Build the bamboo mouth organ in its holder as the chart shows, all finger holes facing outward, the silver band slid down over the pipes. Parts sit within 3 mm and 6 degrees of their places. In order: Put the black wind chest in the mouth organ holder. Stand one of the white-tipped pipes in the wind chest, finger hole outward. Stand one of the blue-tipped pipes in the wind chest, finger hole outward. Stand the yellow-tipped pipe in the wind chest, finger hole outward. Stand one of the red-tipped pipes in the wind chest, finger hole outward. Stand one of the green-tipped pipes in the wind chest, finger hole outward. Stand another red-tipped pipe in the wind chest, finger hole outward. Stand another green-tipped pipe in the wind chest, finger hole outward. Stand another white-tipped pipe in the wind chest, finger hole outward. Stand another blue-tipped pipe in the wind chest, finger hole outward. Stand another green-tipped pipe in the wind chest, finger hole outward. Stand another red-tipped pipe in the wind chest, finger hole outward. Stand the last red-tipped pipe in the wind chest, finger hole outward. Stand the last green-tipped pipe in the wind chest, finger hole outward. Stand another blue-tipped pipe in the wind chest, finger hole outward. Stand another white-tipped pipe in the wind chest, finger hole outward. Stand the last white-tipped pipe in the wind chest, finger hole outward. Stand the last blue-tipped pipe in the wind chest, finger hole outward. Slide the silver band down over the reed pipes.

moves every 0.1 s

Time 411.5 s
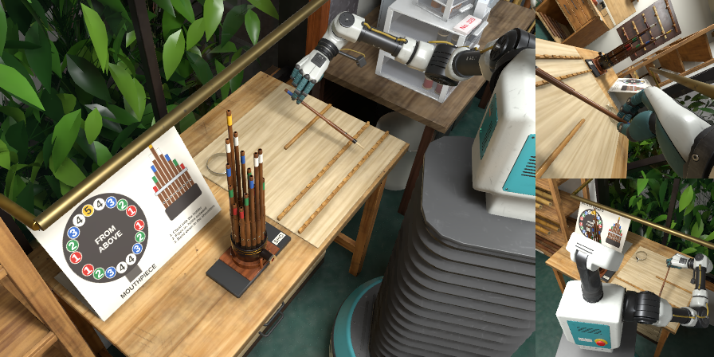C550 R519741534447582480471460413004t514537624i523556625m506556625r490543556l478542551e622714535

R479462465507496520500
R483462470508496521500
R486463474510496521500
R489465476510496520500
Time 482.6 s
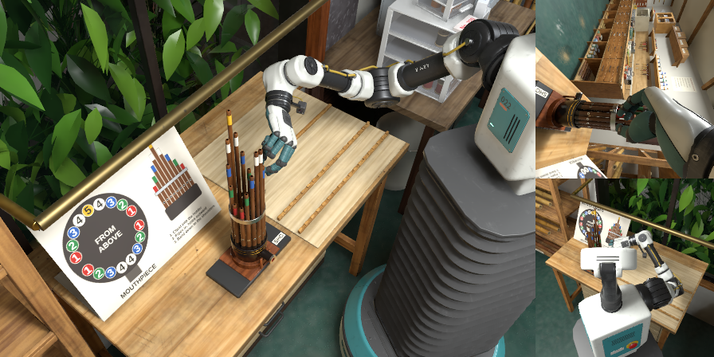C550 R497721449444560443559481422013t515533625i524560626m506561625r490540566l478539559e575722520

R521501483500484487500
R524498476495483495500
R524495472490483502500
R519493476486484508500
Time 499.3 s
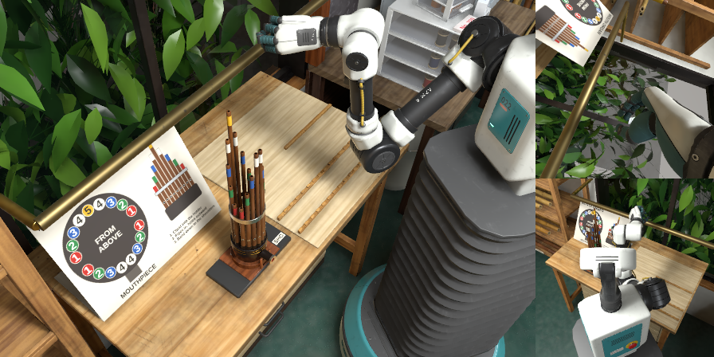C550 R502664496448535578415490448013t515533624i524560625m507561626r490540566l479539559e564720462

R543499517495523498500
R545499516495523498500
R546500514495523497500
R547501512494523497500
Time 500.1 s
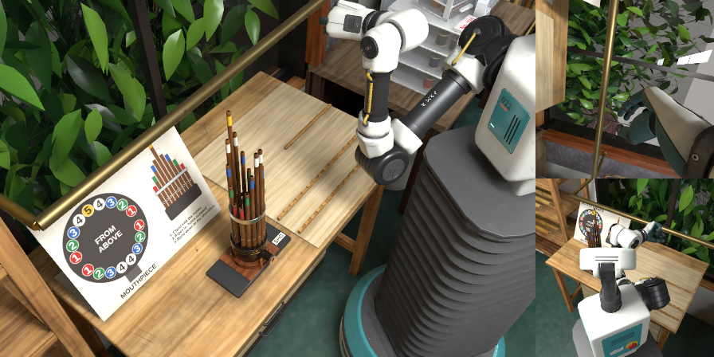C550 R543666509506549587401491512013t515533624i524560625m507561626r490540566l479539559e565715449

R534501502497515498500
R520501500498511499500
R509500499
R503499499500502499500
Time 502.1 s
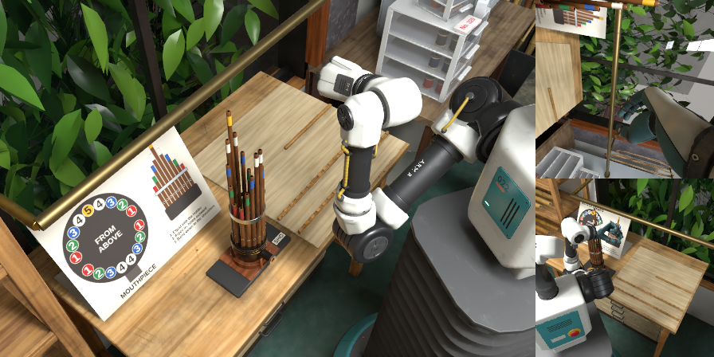C550 R535666454521552583404494528013t515533624i524560625m507561626r490540566l479539559e546714394

B542558501
B541556500
B540555500
B538552500
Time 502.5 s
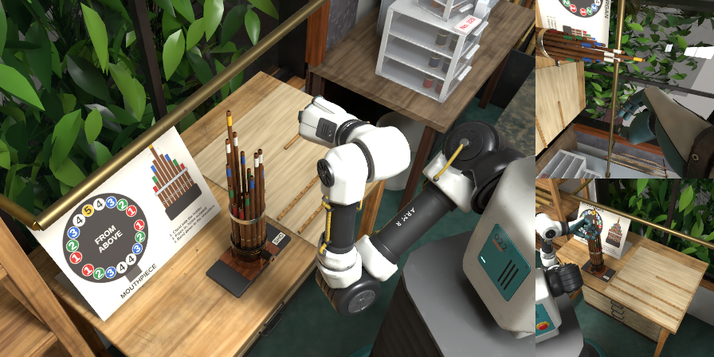C550 R525667425521552583404494528013t515533624i524560625m507561626r490540566l479539559e536714366

B535548500
B533545500
B530541500
B525534500
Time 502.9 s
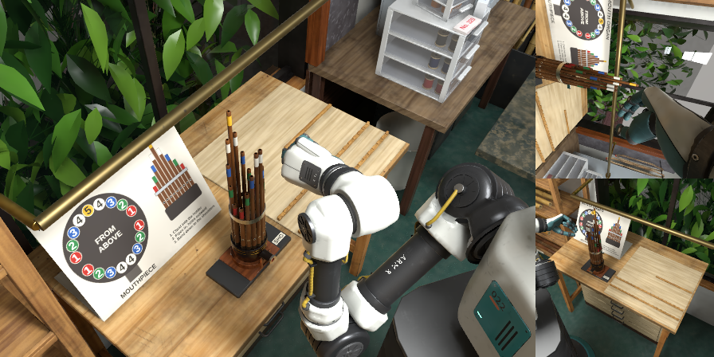C550 R518667402521552583404494528013t515533624i524560625m507561626r490540566l479539559e529714343

B521529500
B516522500
B512516500
B506509500
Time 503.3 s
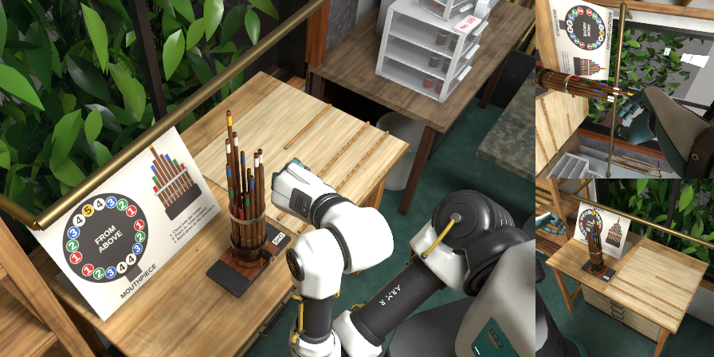C550 R514666389521552583404494528013t515533624i524560625m507561626r490540566l479539559e525714331

hold
hold
hold
hold
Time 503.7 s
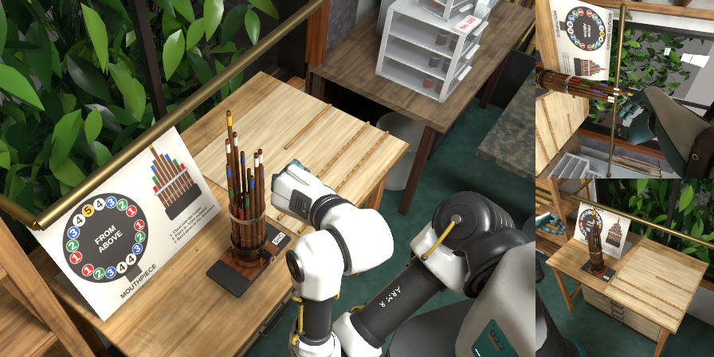C550 R514667390521552583404493528013t515533624i524560625m507561626r490540566l479539559e525714330

hold
hold
hold
hold
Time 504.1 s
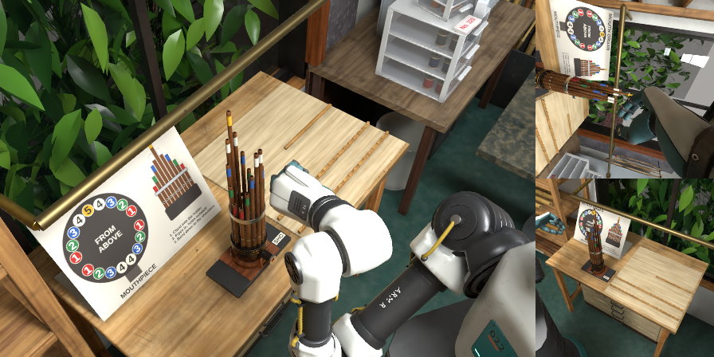C550 R514667389521552583404494528013t515533624i524560625m507561626r490540566l479539559e525714329

hold
R491500499501502500500
R479503499503505499500
R465508501505508498500
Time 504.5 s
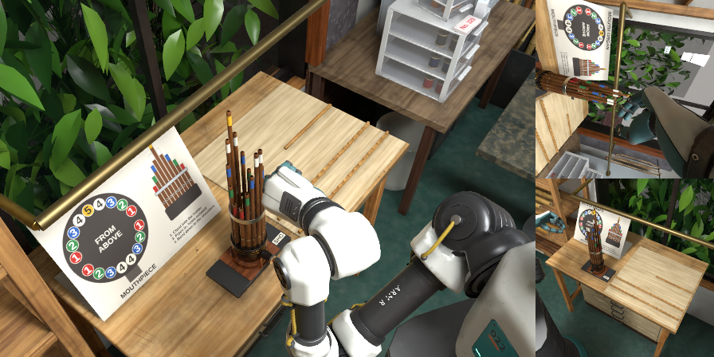C550 R509667389524550583405494531013t515533624i524560625m507561626r490540566l479539559e525717333

R455513504506509499500
R449519509507511499500
R448525512507512499500
R450532517507512500500
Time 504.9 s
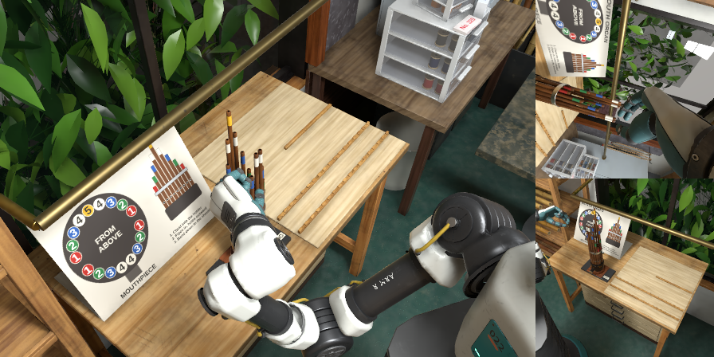C550 R492674392537542583410493544013t515533624i524560625m507561626r490540566l479539559e524723351

R454536521507511500500
R460539525506511500500
R466542528505511501500
R471545532504511501500
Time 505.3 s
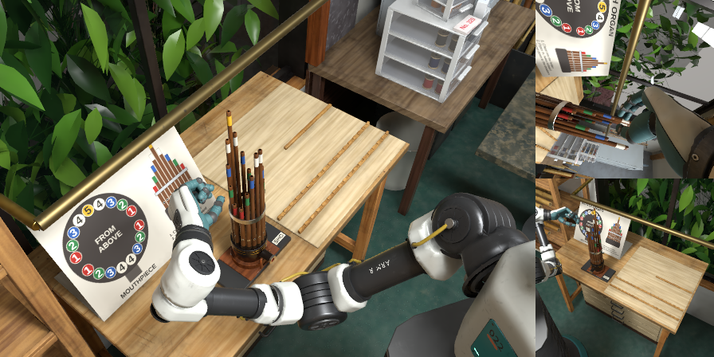C550 R471692403553533578421488560013t515533624i524560625m507561626r490540566l479539559e524724366

R476545535503511502500
R482546537502511502500
R487547538502511502500
R493548539502511503500
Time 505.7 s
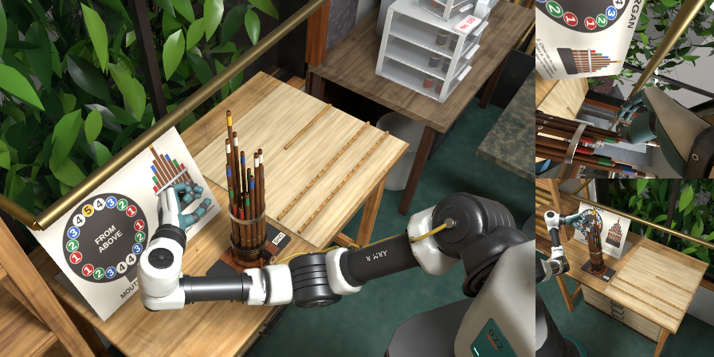C550 R463712418566531569432484572013t515533624i524560625m507561626r490540566l479539559e523721375

R498548539502510503500
R503544535501509503500
R505538530501507503500
R505529519501504502500
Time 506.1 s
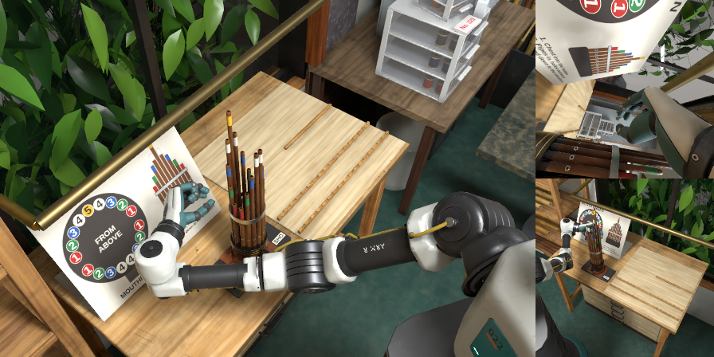C550 R464732434574532559444480580013t515533624i524560625m507561626r490540566l479539559e521718380

R503519508
R502510502500500501500
R502503500
R502500500
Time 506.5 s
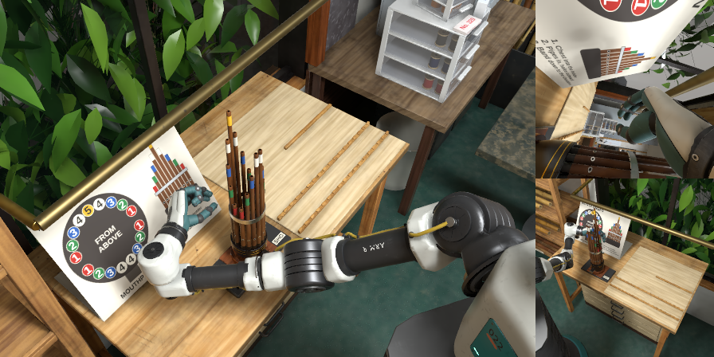C550 R464738436574532558445479581013t515533624i524560625m507561626r490540566l479539559e520717380

hold
R501498499
hold
R500496498t500503500i500498500m500497499
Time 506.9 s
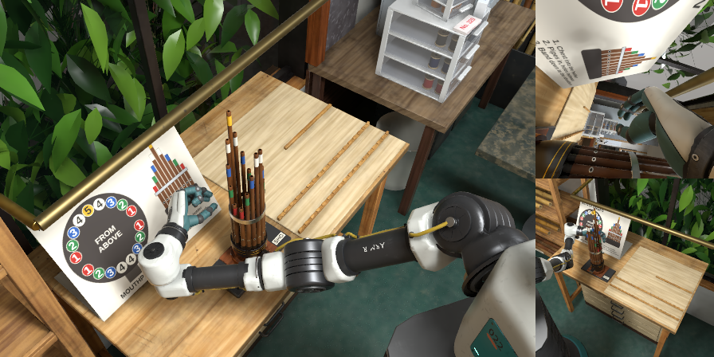C550 R464738436574532559445479581013t515533624i524560625m507561626r490540566l479539559e520718379

R495490495499496498500t500501500i500499500m500498499r500500499
R488483490497492496500t500503500i500498500m500498500r501500500
R482475484496488494500t500501500m500499500
R479470481495486493500r500500501
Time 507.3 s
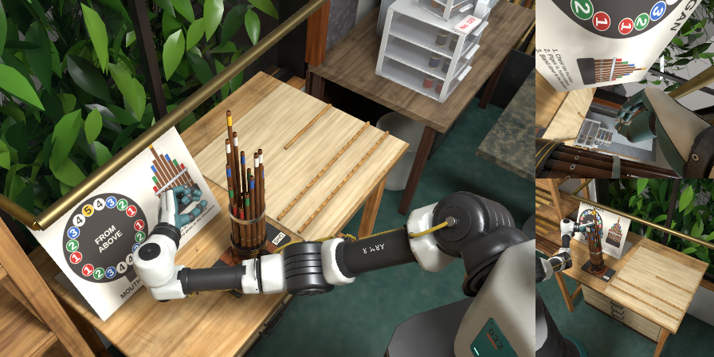C550 R458731432568530567434487574008t515535624i524558625m507558625r491540566l479539559e520718378

R483474484496488494500t500501500i500499500r500500499
R489481488497491496500t500499500r499500500
R496490494t500501500
R500495498500498500500r500500501
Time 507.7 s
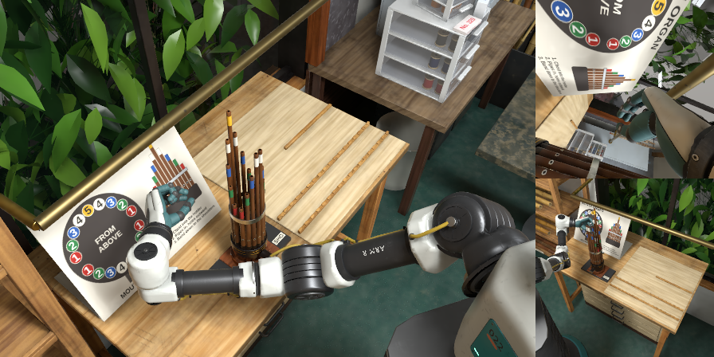C550 R453725428562530572426493567008t515535624i524557625m507558625r490540566l479539559e519717376

Rt500501500
Ri500501500
R501498499 B500501500
B498508500
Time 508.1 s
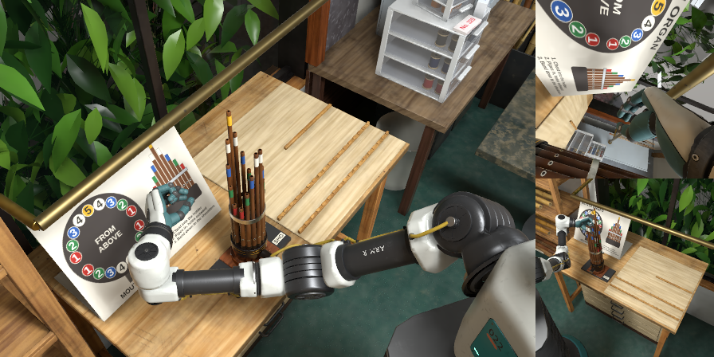C550 R453725428562530573426493566007t515536624i524558625m507558625r490540566l479539559e520718376

B495521500
B493535499
B491545498
B489550499
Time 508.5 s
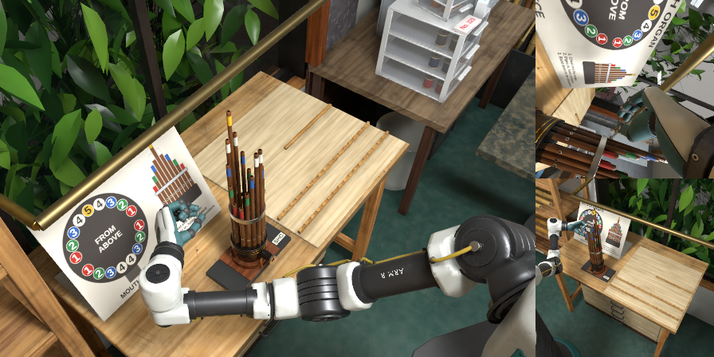C550 R462724413562530573426492567007t515536624i524558625m507558625r490540566l479539559e527718364

B490547499
B492540499
B494528499
B497513500
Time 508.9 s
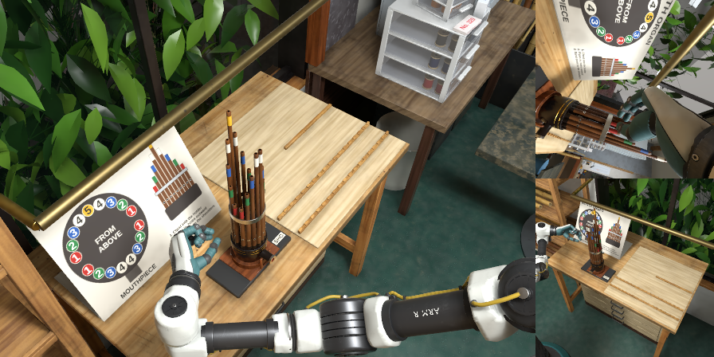C550 R470724400562529573426492567007t515536624i524558625m507558625r490540566l479539559e535717349

hold
hold
hold
hold
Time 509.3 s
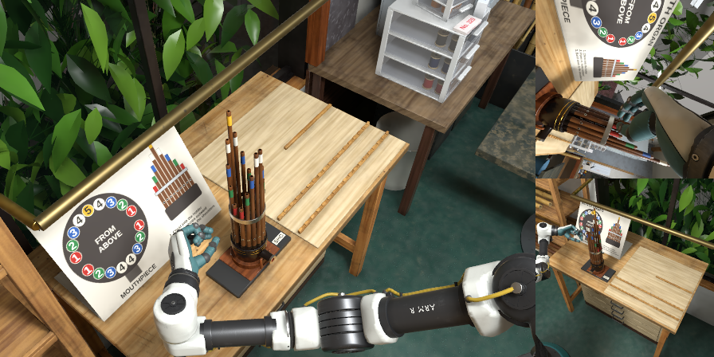C550 R469725402562530572426493567007t515536624i524558625m507558625r490540566l479539559e536717349

hold
hold
hold
hold
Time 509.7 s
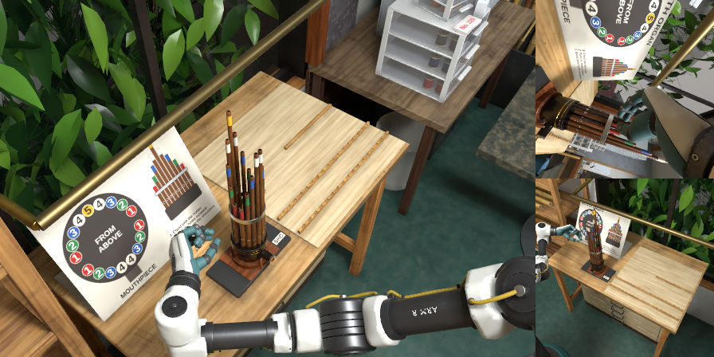C550 R469725400562530573426492567007t515536624i524558625m507558625r490540566l479539559e536718349

hold
hold
R502497502502500497500
R503497506505499493500
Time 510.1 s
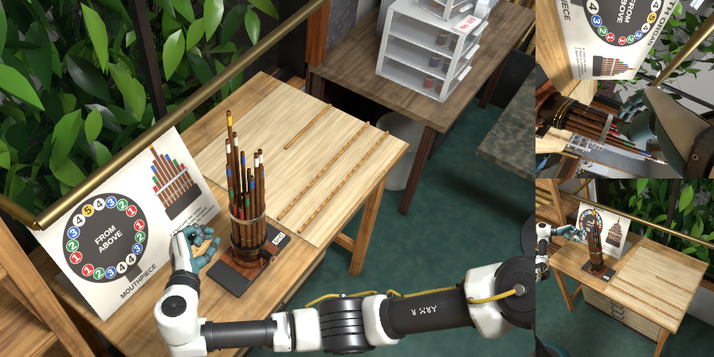C550 R469724401563526573426494566007t515536624i524558625m507558625r490540566l479539559e536717349

R504497511508498490500
R506497514509499487500
R508497517509500487500
R511498518508500488500
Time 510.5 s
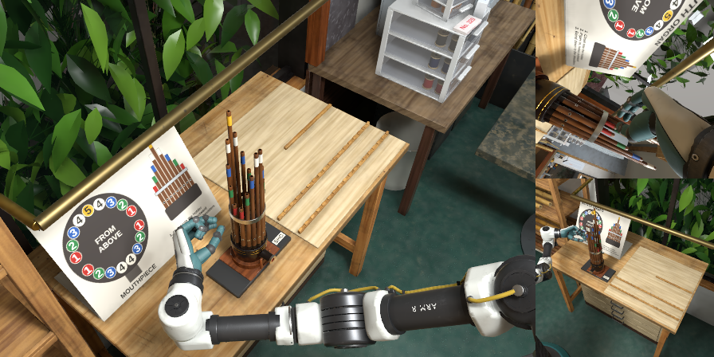C550 R472723408565505576424499565007t515536624i524558625m507558625r490540566l479539559e537718351

R512498516505500493500
R511498513
R509498508
R506498504
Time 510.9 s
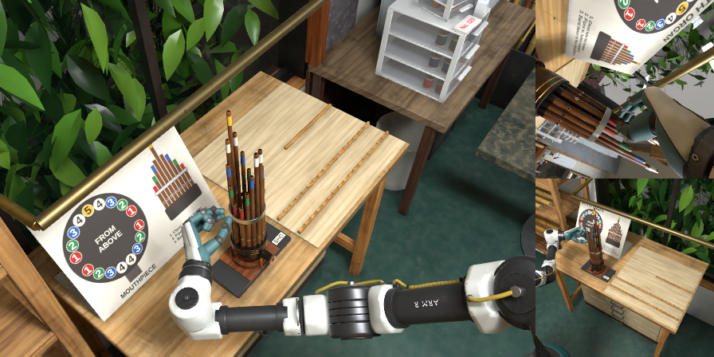C550 R475723413565500576424500565007t515536624i524558625m507558625r490540566l479539559e540720356

hold
hold
hold
R504498501
R506498504501499500500
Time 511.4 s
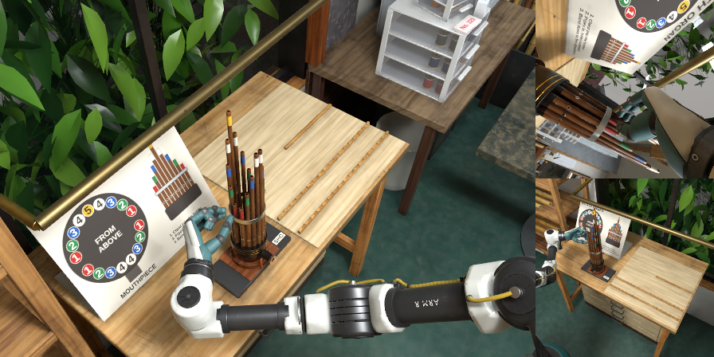C550 R476723414565500576424500565007t515536624i524558625m507558625r490540566l479539559e541720357

R508498506
R507499505
R506498504
R505498504
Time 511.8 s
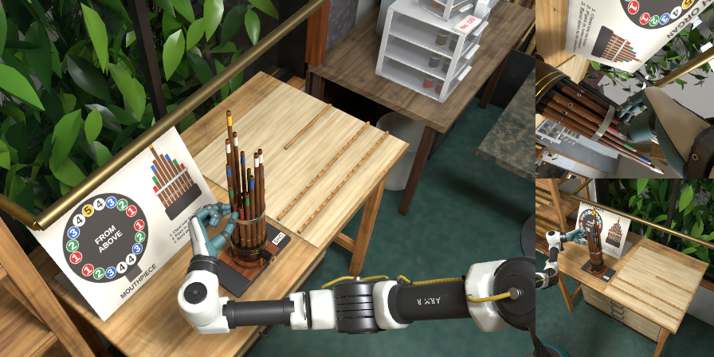C550 R478723416564500577423500564007t515536624i524558625m507558625r490540566l479539559e544722360

R505498503
hold
hold
Ri500499500
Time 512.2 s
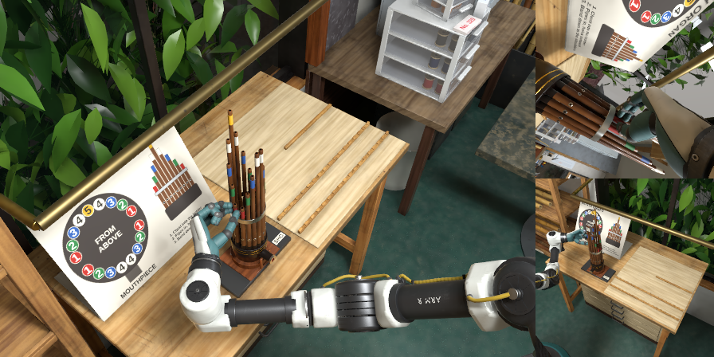C550 R479723417564500577423500564007t515536624i524558625m507558625r490540566l479539559e545722361

hold
hold
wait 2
Rt500504500i500495500m500495500
hold
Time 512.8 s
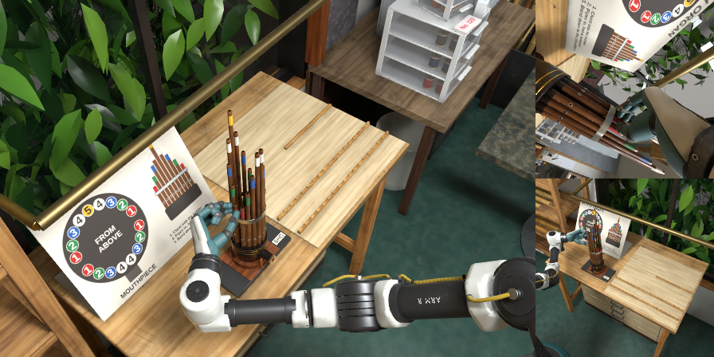C550 R479723417564500577423500564006t515537624i524557626m507557625r490540566l479539559e544722361

Rt500504500i500494500m500495500
Rt500504500m500496500
Rt500504500
Rt500501499i499499499m499500499r500500499
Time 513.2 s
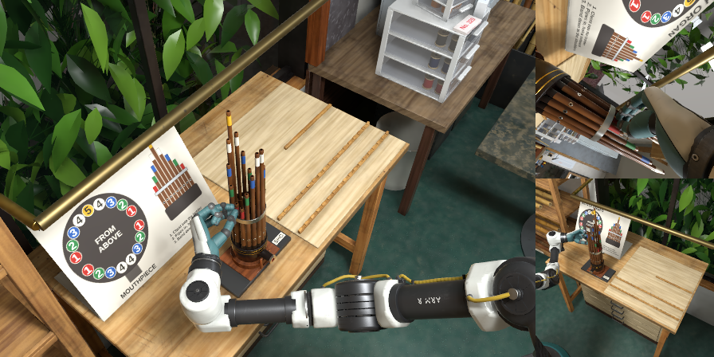C550 R479723417564500577423500564000t515541625i524552626m507552626r490540566l479539559e545722361

Rt500500499i499499499m499500499r500500498l500500499
hold
Rt500501500i500498500m500498500r500501498l500500498
hold
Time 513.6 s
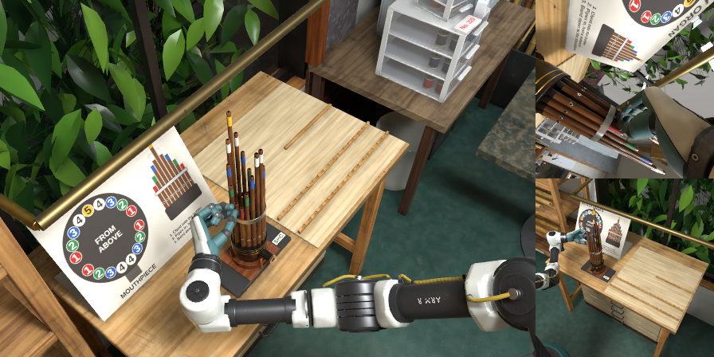C550 R479723417564500577423500564000t515540624i524551625m506552625r490540564l478539558e545722361

hold
hold
Rm500501500
Rt500499500i500503500m500503500r500500501l501500501
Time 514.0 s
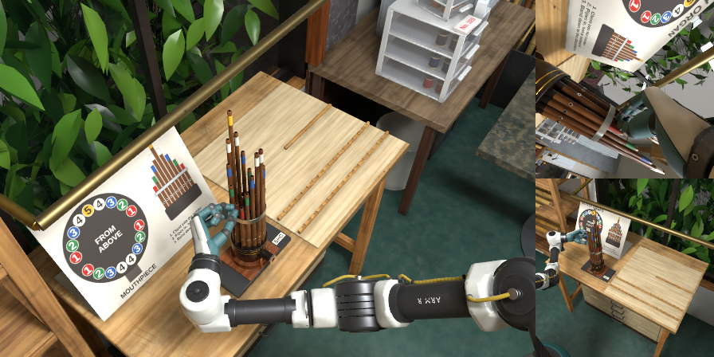C550 R479723417564500577423500564000t515540624i524551626m506551625r490541564l478539557e544722361

Rt500496500i501507500m500507500r500500502l500500502
Rt500494500i501511501m500507500
Ri500506500
Rr500499501
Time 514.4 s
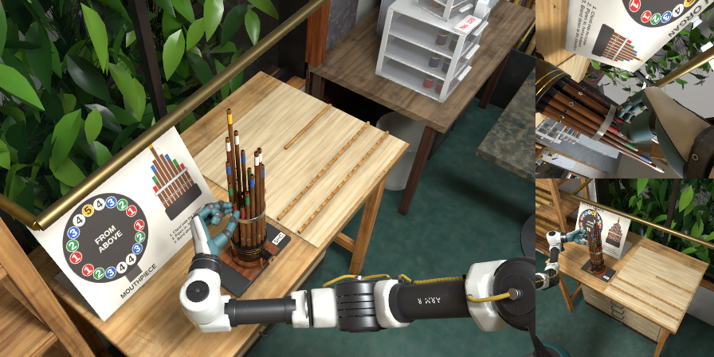C550 R479723417564500577423500564008t515536624i524559626m506559625r490541565l478539559e545722361

hold
hold
hold
hold
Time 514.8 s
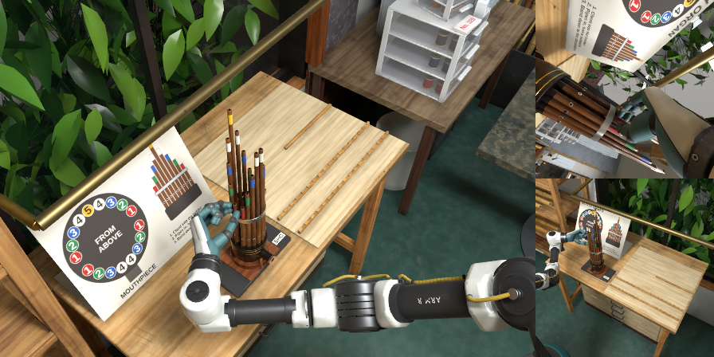C550 R479723417564500577423500564009t515535624i524558625m506559625r490540566l478539559e544722361

R502498500i499501500
R502498501t500499501
Ri500502500
R502498501i501500500
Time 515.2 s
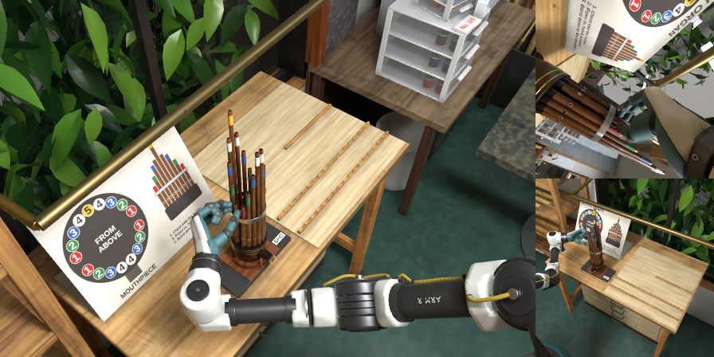C550 R479723417564500577423500564010t515535625i523559625m506559625r490540566l478539559e545722361

hold
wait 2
Rt500500499
hold
hold
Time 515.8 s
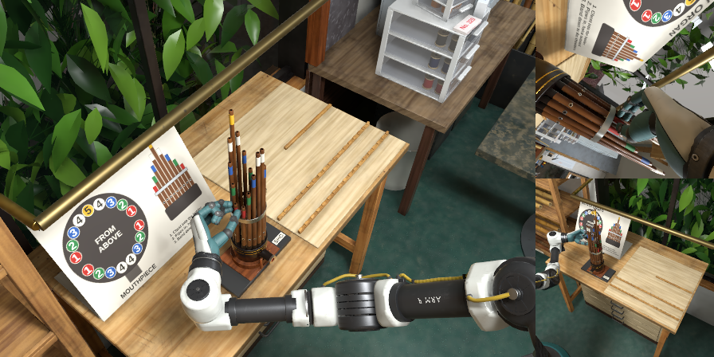C550 R479723418564500577423500564010t515535624i524559625m506559625r490540566l478539559e545722361

Ri499500500
Rt500504500i500495500m500495500
hold
Ri500495500m500495500
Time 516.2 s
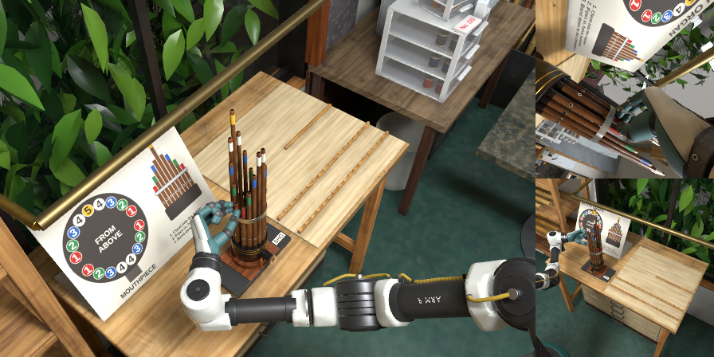C550 R479723418564500577423500564004t515537624i524556626m506555625r490540566l478539559e545722361

Rt500504500i500495500m500495500
Ri500496500
Rt500502500
Ri499499499m500500499r500500499
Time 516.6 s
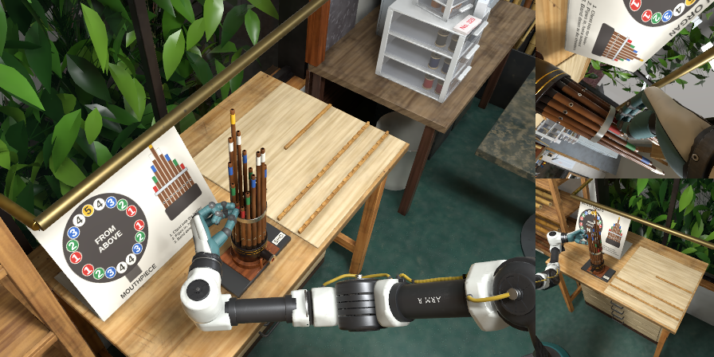C550 R479723418564500577423500564000t515540624i524551626m506551626r490540566l478539559e545722361

Rr500501498l501500499
Rt500502499i499498499m500499499
Ri500498500m500498500
Rr500500499l500500499
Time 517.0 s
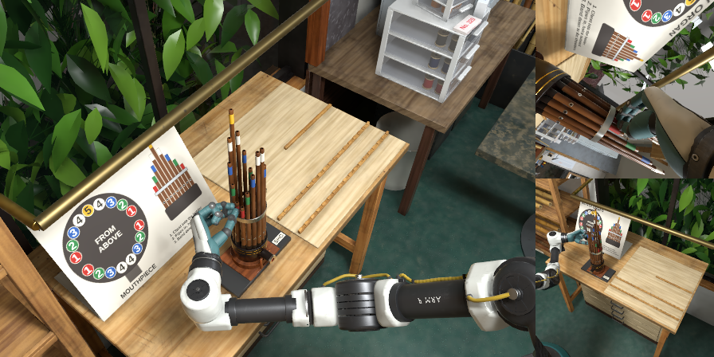C550 R479723418564500577423500564000t515540624i523551625m506551625r490541564l479539558e545722361

hold
hold
R497498494
R493498489t500502500
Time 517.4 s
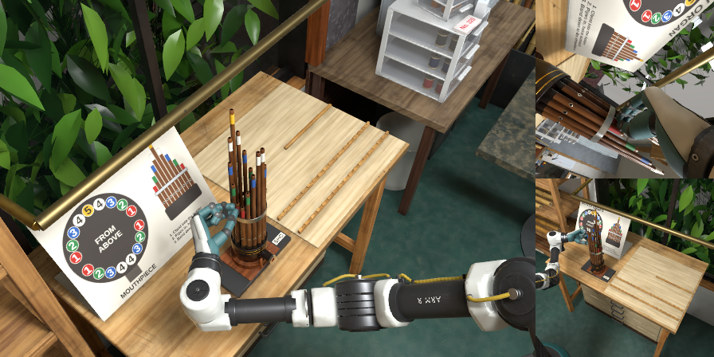C550 R479723417564500577423500564000t515540624i524550625m506550625r490541564l479539558e544722360

R490498486
R490497486
R491497487
R494498490
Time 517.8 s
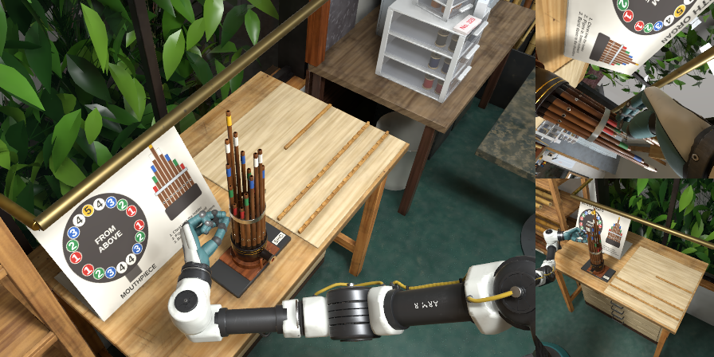C550 R474723411564500576424500564000t515540624i524550625m506550625r490541564l479539558e539720355

R497499494
R499498496
R500498498
hold
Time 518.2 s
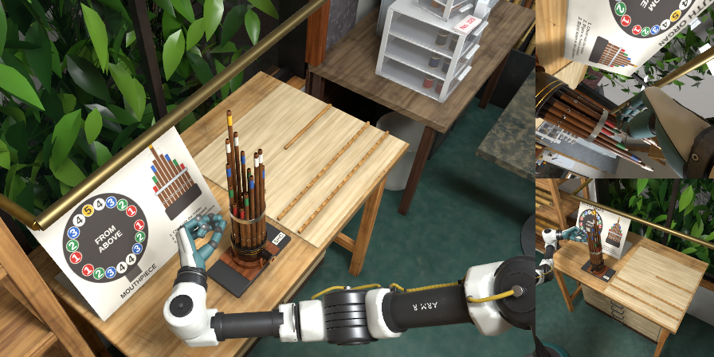C550 R473723410564500577423500564000t515540624i524550625m506550625r490541564l479539558e538719353

hold
hold
R498494495500495500500i499500500m500500499
R495490489499490500500t500498500i500504500m500504500r500500501l500500501
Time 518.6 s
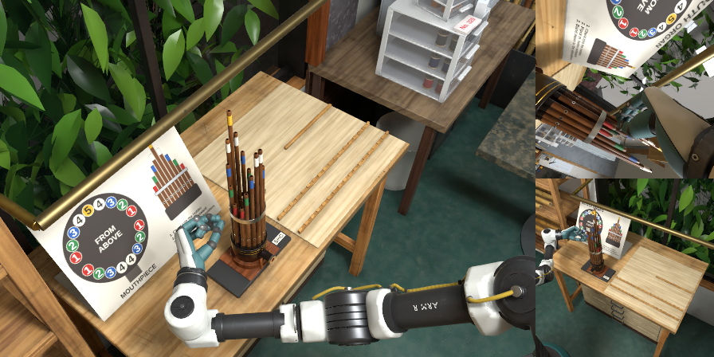C550 R471722409561500580420500561000t515540624i523551626m506551625r490541564l479539558e539719353

R493486482499485500500t500494500i501511501m500508500r500500502l500500502
R492484477499482500500t500493500i501508500m500509501
R491483471499479500500i500506500
R490483467499478501500m500503500
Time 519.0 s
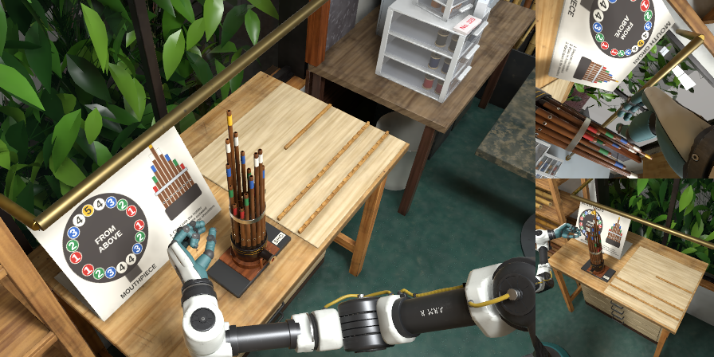C550 R466717399537502593407501537011t515534624i524559626m506560626r490541566l479539559e546726353

R492483466499479501500
R494485469499481500500i500501500
R497488476500486500500
R499491483500491500500
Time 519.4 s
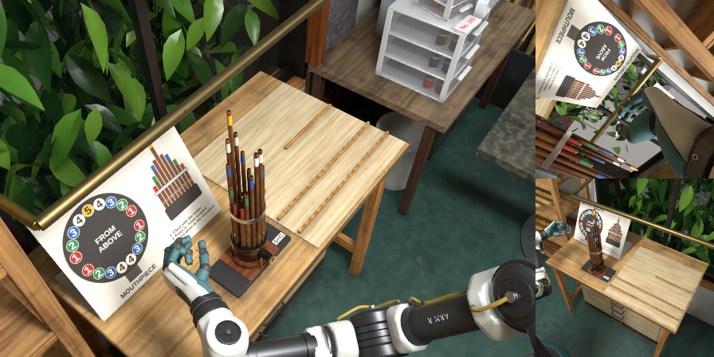C550 R463711387513503599401501513012t515533624i524561625m506560625r490541566l479539559e553731350

R500495492500495500500
hold
R501498500
hold
hold
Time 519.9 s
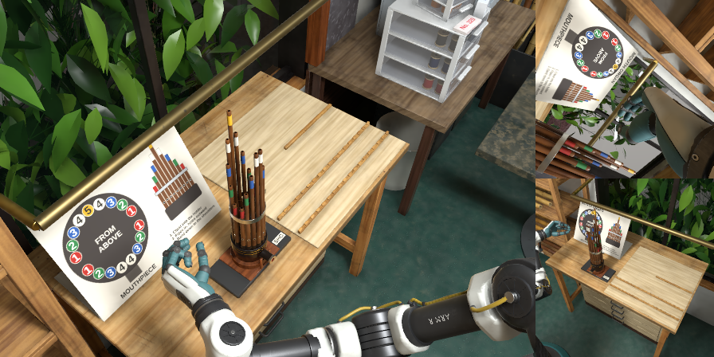C550 R462711386510503599401501510013t515533624i524561626m506560625r490541566l479539559e554732350

hold
B502501498
B507505491
B515511482
B523517473
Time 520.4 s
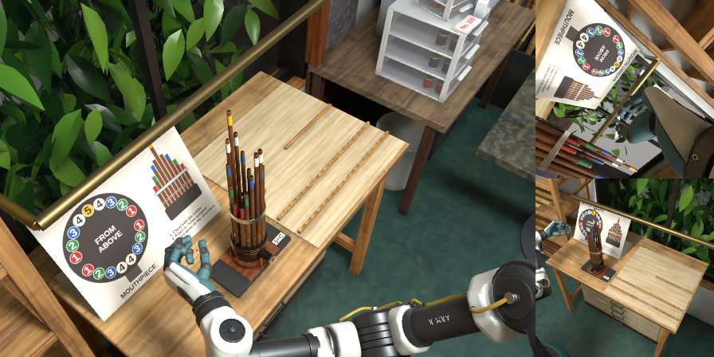C550 R463711388513503599401500513013t515533624i524561626m506560625r490541566l479539559e553732348

B531522464
B537526457
B542529452
B547532446
